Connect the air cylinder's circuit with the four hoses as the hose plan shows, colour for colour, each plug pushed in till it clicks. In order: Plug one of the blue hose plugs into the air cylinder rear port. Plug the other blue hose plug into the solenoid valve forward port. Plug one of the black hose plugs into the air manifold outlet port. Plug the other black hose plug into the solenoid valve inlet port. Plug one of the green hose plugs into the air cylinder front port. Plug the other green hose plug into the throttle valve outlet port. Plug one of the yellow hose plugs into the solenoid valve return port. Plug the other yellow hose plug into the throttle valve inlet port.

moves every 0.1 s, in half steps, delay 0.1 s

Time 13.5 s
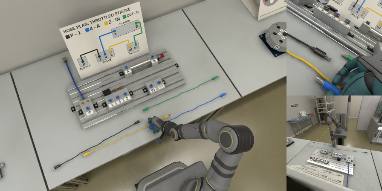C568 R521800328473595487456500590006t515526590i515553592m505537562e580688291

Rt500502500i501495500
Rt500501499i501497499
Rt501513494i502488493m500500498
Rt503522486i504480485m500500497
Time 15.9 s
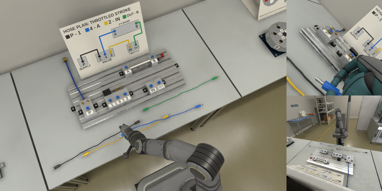C568 R486783317490599507445489583002t514528591i516547593m505538553e549677271

R478470577535480473500
R485470589535480473500
R488470599534482475500
R492470606534482475500
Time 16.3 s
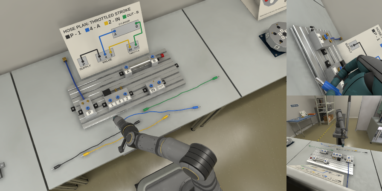C568 R481777330504596527433483573002t514528591i516547593m505538553e545679272

R497472612534480475500
R500474616534480475500i503484489
R503478620534480475500
R506480623534482475500
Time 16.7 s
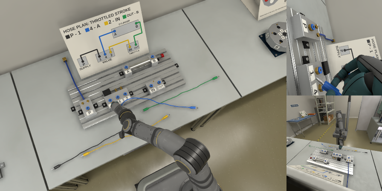C568 R481772349514587547423481560001t514528591i516547593m505538553e541683277

R508482623534482475500
R511486622534480475500
R511490620534480475500
R514496617536480475500
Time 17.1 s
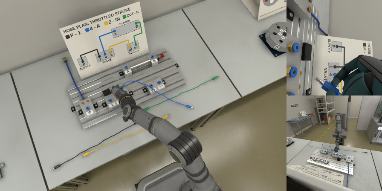C568 R482769371521573565414483547001t514528591i516547593m505538553e538689284

R515500613536480475500
R515504606536480475500
R515510598534480475500e511568557
R515514585534480475500e514568554
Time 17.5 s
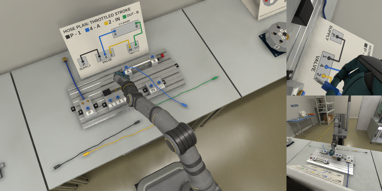C568 R484768392522554581406489533002t514528591i516547593m505538553e537699294

R514518573534482475500e515566548
R511520557529484479500e512558537
R509520542523488486500
R505514524513492491500
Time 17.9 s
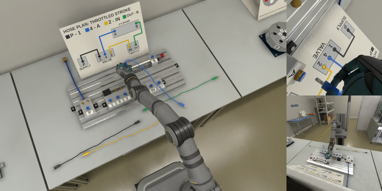C568 R486770406520533592402498522002t514528591i516547593m505538553e539710302

R505506512
R503500503502498499500
hold
R500500500
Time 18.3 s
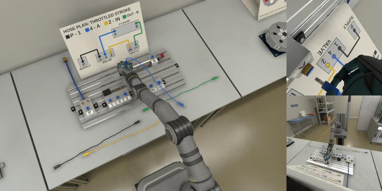C568 R487772409518527595402501518002t514528591i516547593m505538553e540714304

hold
hold
R499506496
R498514491
R498514491
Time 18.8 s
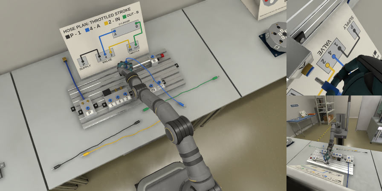C568 R487772409518527595402501518002t514528591i516547593m505538553e540715304

hold
hold
hold
R502498499
hold
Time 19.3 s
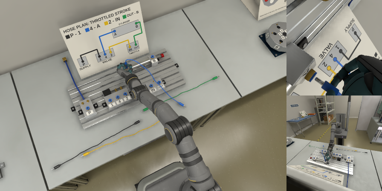C568 R486774408518527595402501518002t514528591i516547593m505538553e539715304

R502500499
R502502499
R502506499
R502508501
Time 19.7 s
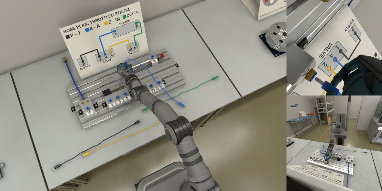C568 R486774408518527595402501518002t514528591i516547593m505538553e539715304

R502510501
hold
hold
R502498501t504517490
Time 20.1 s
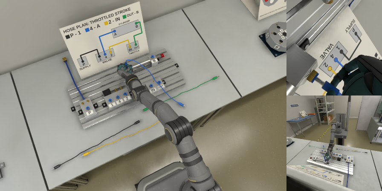C568 R487775408518527595402501518002t514528591i516547593m505538553e539715304

hold
hold
hold
R500500500
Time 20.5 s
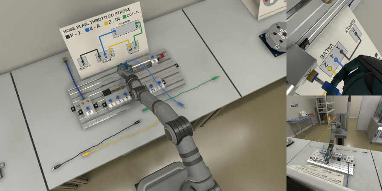C568 R487775408518527595402501518002t514528591i516547593m505538553e539715304

hold
R500498500
R502496501
R502494501
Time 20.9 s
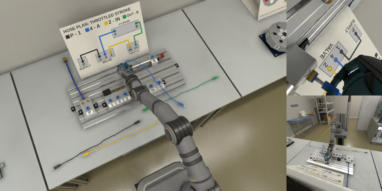C568 R487775408518527595402501518002t514528591i516547593m505538553e539715304

hold
hold
hold
hold
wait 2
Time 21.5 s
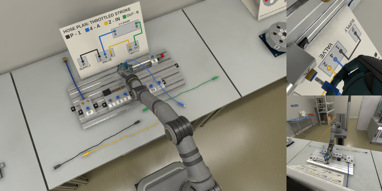C568 R487774408518527595402501518002t514528591i516547593m505538553e539715304

R502498501
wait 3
R499498502
R499500504
R499504504
R499508502
R500510500
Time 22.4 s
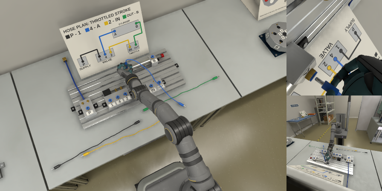C568 R486774408518527595402501518002t514528591i516547593m505538553e539715304

hold
R502504501
hold
hold
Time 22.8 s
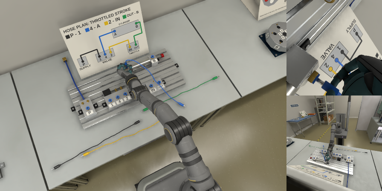C568 R486775408518527595402501518002t514528591i516547593m505538553e539716305

hold
R502508499t505523485i505479483
R504514499t505526481i506476479
R506520500t505527480i506476478
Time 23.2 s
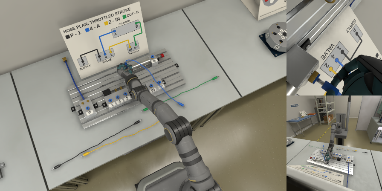C568 R486775408518527595402501518002t514528591i516547593m505538553e539716305

R506524500
R506526500
R509528498
R509532498
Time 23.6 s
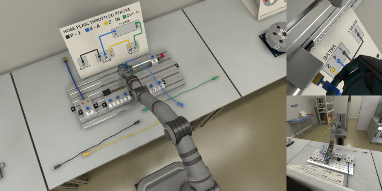C568 R487777408518526595402500518001t514529591i515547593m505538553e539718305

R511534499
hold
R509530498
hold
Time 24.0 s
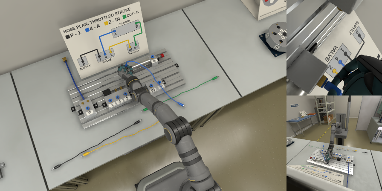C568 R487779408517526595402500518000t512530590i515549593m505538553e539719305

hold
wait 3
R504512499498500499500
R502504501t505520487i505478484
R502502501500500500500t502507496i502491496
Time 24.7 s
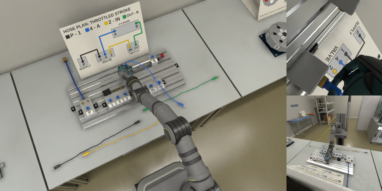C568 R487779408517526595402500518000t512530591i515549593m505538553e539719306

R502502501t500499500i500501500
hold
Rt499498500i499502500
Rt500497500i500502500
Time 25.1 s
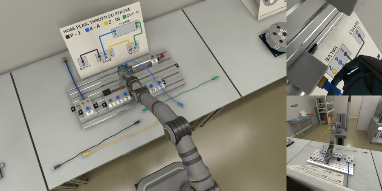C568 R487779408517526595402500518003t512529591i515551594m505538553e539719305

Rt500494500i499505499m500500501
Rt501491500i499509498m500499505
Rt501494500i499507498m500498506
Rt502497500i500503499m500499506
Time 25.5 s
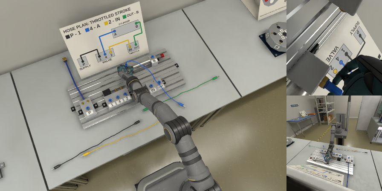C568 R487780408517526595402500518010t512524591i514556593m505537554e539719305

R501498498m500500505
R498498491i500499500
R497498482
R496496472m500500501
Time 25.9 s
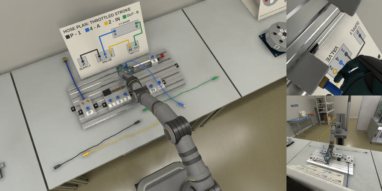C568 R487779408517526595402500518014t514521591i514559592m505536561e539718305

R497494460
R507488440
R518480418
R525464399e518410459
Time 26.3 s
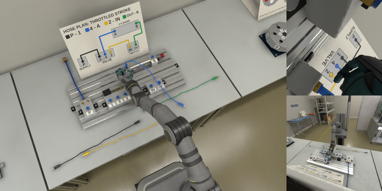C568 R487779401517526595402500518014t514521591i514558592m505536562e538713303

R529450392
R531440399497506503500
R527440412496510507500
R528454433494522513500
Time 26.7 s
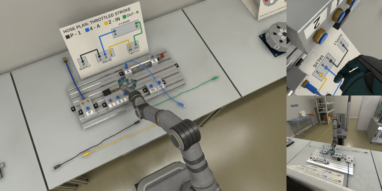C568 R491771383517526595402499518014t514521591i514558592m505536562e542697295

R529472450491530518500
R533488464489536524500
R537496471488538526500
R543502475488540526500
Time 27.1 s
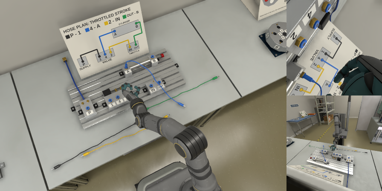C568 R496765373528533590406491533014t514521591i514558592m505536562e543688287

R546504478489540524500
R552508480489540524500
R557508481488538526500
R563512483488538526500
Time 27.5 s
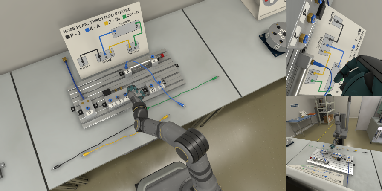C568 R505766368542544579419480555014t514521591i514558592m505536562e543686285

R565514485486538525500
R568516488486540525500
R570518489488540526500
R572520490489540524500
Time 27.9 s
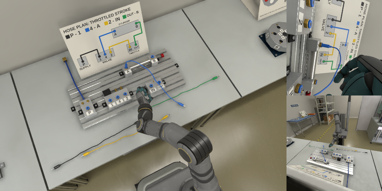C568 R516769365551557564437474573014t514521591i514558592m505536562e545685283

R574522490489538524500
R575522493489538524500
R574524494488538526500
R573526494486538525500
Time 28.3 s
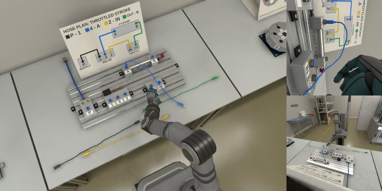C568 R529773362555569548460471587014t514521591i514558592m505536562e548684283

R572528496486538525500e526500510
R571528498488538526500
R570528497488540526500
R567528499489540524500
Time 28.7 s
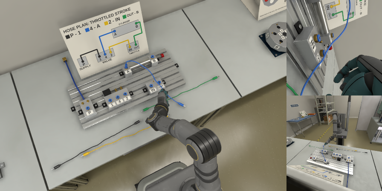C568 R541778361552580530486474596014t514521591i514558592m505536562e552683285

R563528499487538523500
R560528501486538525500
R554528501488538526500
R550530500488538526500
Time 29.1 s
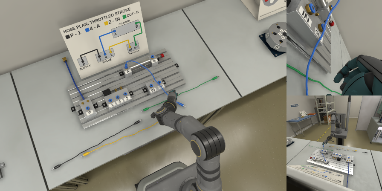C568 R552784360544589512512481597014t514521591i514558592m505536562e556684287

R544528500488538526500
R539528501488538526500
R530526503489536524500
R524526503490530520500
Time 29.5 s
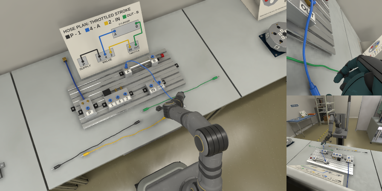C568 R560789359530595497537491593014t514521591i514558592m505536562e559686290

R516524503494522515500
R510516501
R504508501499506504500
hold
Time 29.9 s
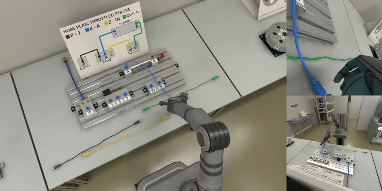C568 R563793359520597489551500586014t514521591i514558592m505536562e562688293

R500500500
hold
R500500500
R499508504500496500500
R498518506500494500500
